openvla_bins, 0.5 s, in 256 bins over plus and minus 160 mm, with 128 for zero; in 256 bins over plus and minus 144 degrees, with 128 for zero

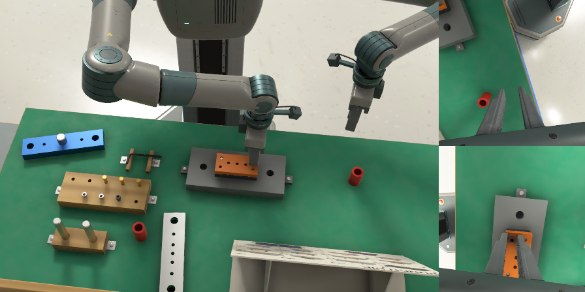R 92 30 1412, 0 56 83, -16 82 -56, 19. L 346 -65 1407, 0 56 83, 28 -79 54, 28. Base. Camera 2117, 0 -56 -83

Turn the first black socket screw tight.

128 128 128 128 98 84 37 128 128 128 128 128 128 55 128 128 128
